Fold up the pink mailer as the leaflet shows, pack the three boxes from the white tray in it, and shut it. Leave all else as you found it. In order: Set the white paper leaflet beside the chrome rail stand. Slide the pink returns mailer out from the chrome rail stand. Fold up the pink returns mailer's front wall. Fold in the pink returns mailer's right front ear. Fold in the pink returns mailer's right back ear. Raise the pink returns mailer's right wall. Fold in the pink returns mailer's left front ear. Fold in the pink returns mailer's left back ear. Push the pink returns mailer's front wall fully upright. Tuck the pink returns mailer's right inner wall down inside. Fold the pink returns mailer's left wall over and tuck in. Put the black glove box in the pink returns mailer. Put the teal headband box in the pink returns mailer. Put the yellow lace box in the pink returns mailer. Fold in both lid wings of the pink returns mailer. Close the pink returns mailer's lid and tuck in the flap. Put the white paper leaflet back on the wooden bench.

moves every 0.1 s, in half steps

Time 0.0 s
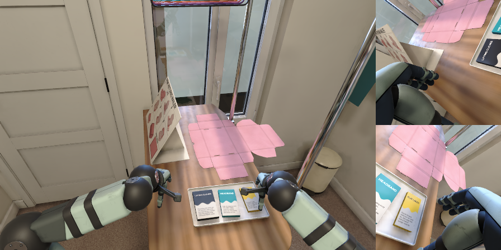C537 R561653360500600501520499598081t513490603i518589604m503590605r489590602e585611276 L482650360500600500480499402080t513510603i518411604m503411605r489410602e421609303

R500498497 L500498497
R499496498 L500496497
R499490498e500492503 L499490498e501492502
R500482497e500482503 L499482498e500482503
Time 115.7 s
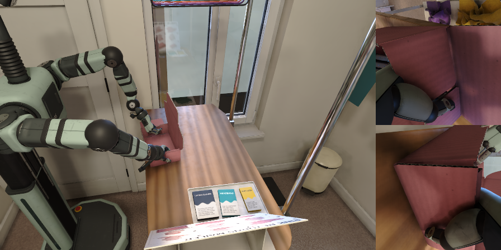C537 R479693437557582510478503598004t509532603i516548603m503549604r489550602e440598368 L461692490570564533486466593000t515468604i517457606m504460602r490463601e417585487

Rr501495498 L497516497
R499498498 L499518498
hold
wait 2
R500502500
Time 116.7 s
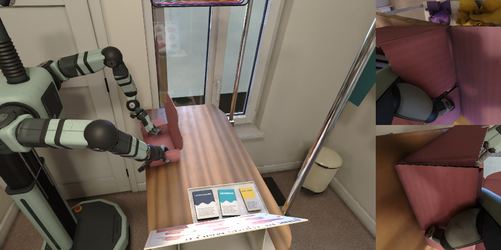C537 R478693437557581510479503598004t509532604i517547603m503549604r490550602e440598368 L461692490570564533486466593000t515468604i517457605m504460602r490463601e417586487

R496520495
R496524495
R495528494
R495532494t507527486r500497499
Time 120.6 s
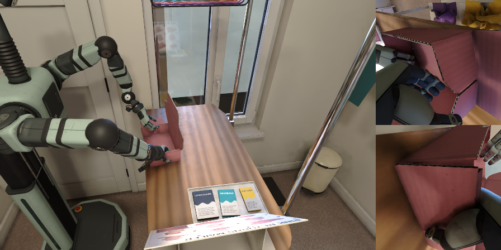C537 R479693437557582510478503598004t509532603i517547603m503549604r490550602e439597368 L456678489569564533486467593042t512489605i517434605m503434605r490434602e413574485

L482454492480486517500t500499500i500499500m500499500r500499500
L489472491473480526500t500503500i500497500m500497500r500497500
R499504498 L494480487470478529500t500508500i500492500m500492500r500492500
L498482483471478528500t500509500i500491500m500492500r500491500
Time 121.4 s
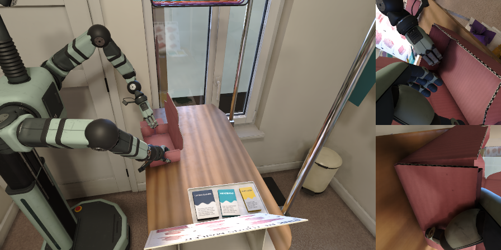C537 R479693437557582510478503598004t509532603i517547603m503549604r490549602e439597368 L454671481532593516464496593057t512496605i518426605m503426605r490425602e407564488

L545540451485496547500
L550564451492504546500e543586513
L536574469495502531500e538592525
L521572487496500517500e528586523
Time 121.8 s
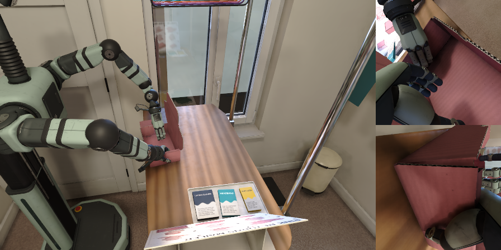C537 R479693437556582510478503598004t509532603i517547603m503549604r490550602e439597368 L462683472503600509465493593057t512496605i518426605m503426605r490425602e414579491

L509566495496500511500
L503554497498500507500
L502540499
L499528498
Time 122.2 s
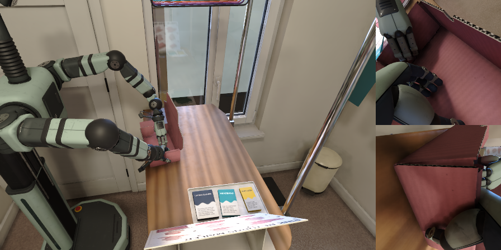C537 R478693437557582510478503598004t509532603i517547603m503549604r490550602e439597368 L464696471497600506465493594056t512496605i518427605m504427605r490425602e418591493

L497518500499500498500m500499500
L497520503
L497520503m500497501
Li500498500
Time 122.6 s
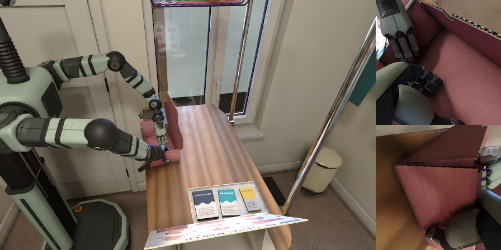C537 R478693437557582510478503598004t509532603i517547603m503549604r489550602e440598368 L464696471498600504466496594056t512496605i518427605m504428605r490425602e418593494

Lm499496501
hold
Rt503521491i500492497m501495498 Lm499495501
Rt502516494i501495498m500496498r500498499 Li500497501
Rt501512496i501497499m500497499 Lm499494502
Rt501510496i501498499m500498499 Li499497501
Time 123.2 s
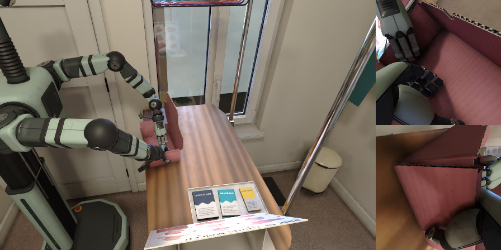C537 R478693437557582510478503598005t509531604i517548604m503549604r489550602e440598368 L464696471499600504466496594056t512496605i518427605m504427605r490425602e418593495

R500504497502496499500t500509497r500499500 Li499497500m499494501
R500502497504494499500t500507498i500499500m500499500
R499500496504492499500 Lm499494501
R500498494504492499500t501507498i499500500 Li499497500m499493501
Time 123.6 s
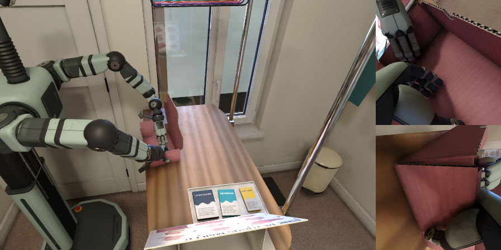C537 R478693437556582513475502597007t509530604i518548604m503549605r489550602e439598368 L464696471499600503466496594057t512496605i518426605m503427605r490425602e418593495

R500494494504490499500t501506498
R500488494506490500500 Li499497500
R502484493506490500500i500499500 Li499497500
R503480495506490500500t501505499
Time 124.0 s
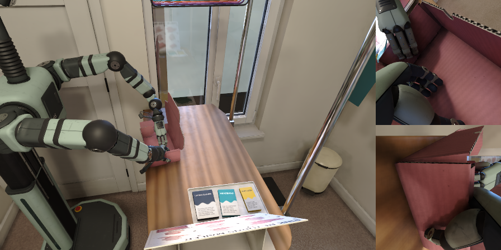C537 R478691437555582518469500595007t510531604i517550604m503550605r489550602e439597366 L464696471499600503466496594057t512496605i518426605m503426605r490425602e418593495

R503482497t501503500
R502490499503496500500 Lm499493502
Rr500499500
R500500500500500500500
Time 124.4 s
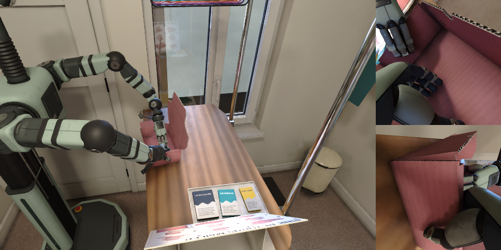C537 R478689436554581521466498594007t511531604i517550605m503550605r489550602e439596365 L464696471499600503466496594057t512496605i518426605m503426605r490425602e418593495

hold
Lm499492502
R500500497504498502500t499507498i500495499m500496499r501498499
R502504496510492505500t499508497
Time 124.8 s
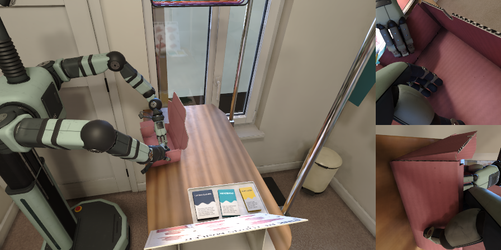C537 R478689436554581522466497594006t511531604i517550605m503550605r489550602e439597365 L464696471499600504466496594057t512496605i518426606m503426605r490425602e418593495

R503510495511492506500i500495498m500496498
R503512495t499508497i500495498m501496498r500499500
R502516496501498502500t500509497i500494498m501495498 Li499497499
R502518496t500510497i500493498
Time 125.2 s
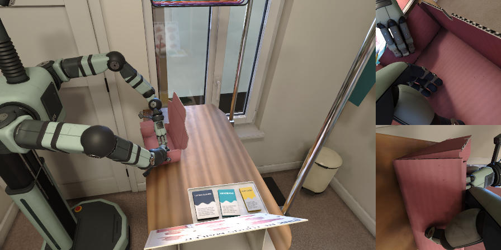C537 R479690436551581529462491592005t509532604i517549605m503549605r490550602e439600363 L464696471499600504466496594057t512496605i517426606m503426605r490425602e418593494

R502520496t501511497r500497499
R502522496 Li500501500m500492502
R502526496i499492497 Li501502501m500491502
R500528494t503511496 Li501503501
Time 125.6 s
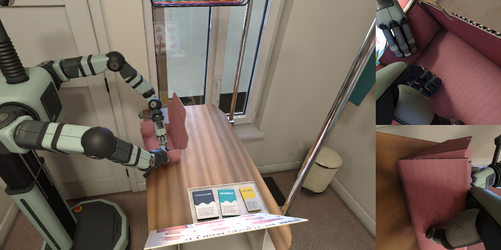C537 R479691436551581530461491592005t507532604i518549605m504549605r489550602e439601364 L464696471499600504465496594058t512496605i517424605m503426605r490425602e418593494

R500530494t506512496i500495499m500496499r500498499
R500534494
R501538492
R499540490 Li501503500m499491502
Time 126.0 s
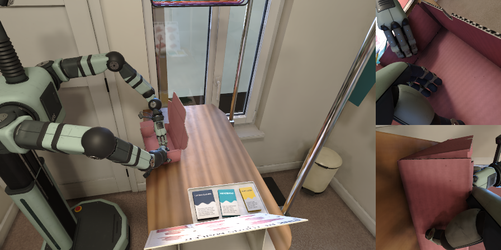C537 R479691437551581529462491592005t508531604i518548605m504548605r489549602e439602364 L464696471499600504465496594058t512496605i517424605m503426605r490425602e418594494

R499544490
R498546489 Lm499491502
R498550489 Li500502500
R498554489
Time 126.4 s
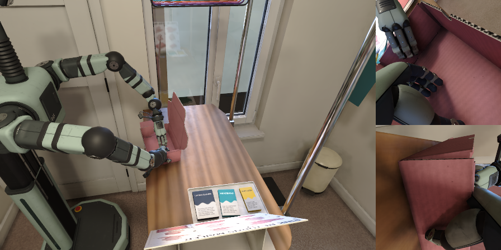C537 R478692437551581529463491592005t507530604i518547605m504548605r489549602e439603365 L464696471500600504465496594057t512496605i518426605m503426605r490425602e418594494

R506504500500500500500 L506504500500500500500m500491502
R507504499500500500500i499496498
Rm500497498 Li500499500m500492501
Lm500494500
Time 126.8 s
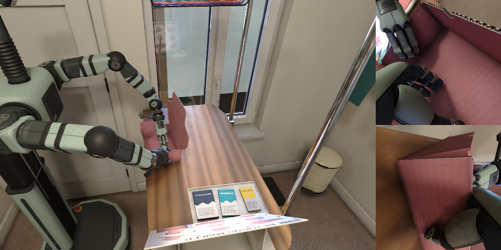C537 R480692437550582528464491593005t509530604i517548605m504548605r489549602e439601365 L465696472500600503465498594058t512496605i518427605m504423606r490425602e417593495

R496506498 Lm499495500
hold
Lt500501500m500493500
L494480500t500497500i500504500m500501500r500503500
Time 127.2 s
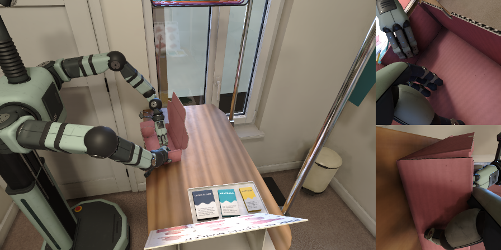C537 R480692437550582528463491593005t509530604i517548604m504548605r489549602e439601365 L465696472500600503465497594059t512496605i518426605m503422606r490425602e417593495

Rt503514496i500496499 L493442501t500496500m500504500r500505500
L488420505512510492500t500492500i500507500m500510499r500508500
L479422510526524478500t500491500i500509500m500510499r500509500
L474438519534532468500t500490500i500505500m500510500r500505500
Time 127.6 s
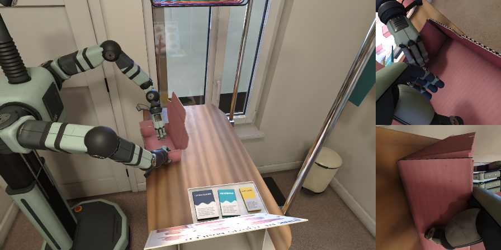C537 R480692437550582528463491593005t509531604i517548605m504549605r489549602e439601364 L463682473508599512472490596046t512489605i518433605m503429605r490433602e414577489

L472454529537534466500t500497500i500505500m500511500r500505500e471430448
L472478548529526475500t500497500i500505500m500505500r500505500e478458487
L475502569514512488500t500496500i500505500m500505500r500505500
Rt502512496i500495498 L488524566i500505500m500505500r500505500
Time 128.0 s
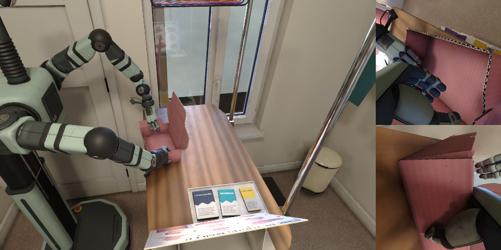C537 R480692437550582529463490592005t509531604i517549605m504549605r489549602e439601365 L459675481528592528487475596034t512485605i518439605m504437605r490438602e409567485

L501538541t500495500
L510544521t500495499i500504499m500502499
L513546512t501488497i500508498m500503499r500503500
L513544510t500497500i500502500m500502500r500502500
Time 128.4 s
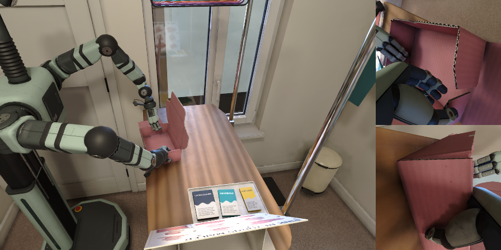C537 R479692437550582528463491593005t508531604i518548605m504549605r489550602e439601365 L459684490529592528487475596023t513479604i518444605m504442605r490442602e413575490

L511538509t500496499i500501500r500504500
L507524508t501491497i499504499m500503499r500505500
Lt500500501i500501501m500502500r500503500
Lt500500501i500502501m500504500r500505500
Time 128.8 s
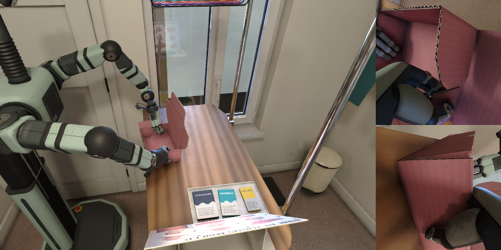C537 R479692437550582528463491592005t508531604i518548605m504549605r489550602e439601364 L462690491528592528487475596011t513470602i517448604m504445605r490447602e415580492

Li500501501m500503501r500506500
Lt500498501i500505500m500504500
Li500505500m500505500r500506500
Lt500496500i500505500m500505500r500506500
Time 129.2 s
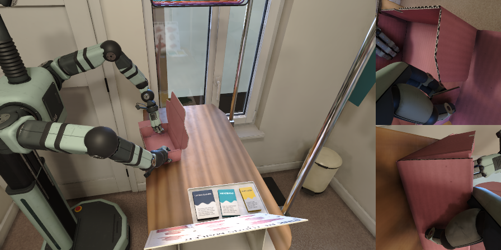C537 R479692437550582528463491592005t508531604i518548605m504549605r489550602e439601365 L462690491529592528487475596008t513471605i518452605m504450605r490453603e415580492

Rt501512496r501497499 Lt500495500i500505500m500505500
Lt499495500i500505500m500505500
Lt499500500i500502500m500505500
Lt500492497i500506498m500501499r500502500
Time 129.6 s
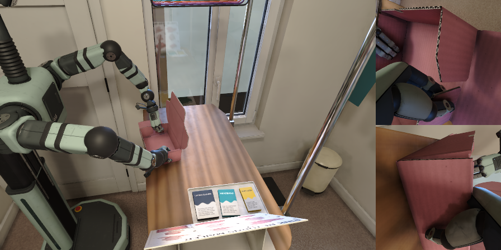C537 R479692437550582528463491592005t508531604i518548605m504549605r490550602e439601365 L461690491529592528487475596001t513469605i518454607m504456605r490458603e415580492

Lt502481491i499512494m500503497
Lt504469484i499515492m500505496
Lt504469484i498516491
Li499518491m500505498r500502499
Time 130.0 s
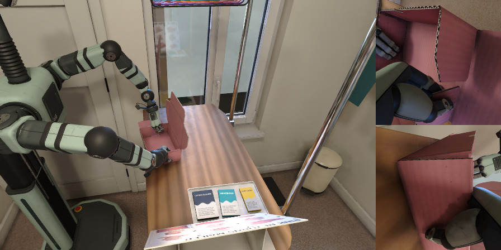C537 R479692437550582528463491592005t508531604i518548605m504549605r490550602e439601365 L462690491529592528487475596000t513466604i517455606m503457603r490459603e415580492

Lt503473485i499519490r501506497
hold
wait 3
L496504498503502497500
L493510492506504489500
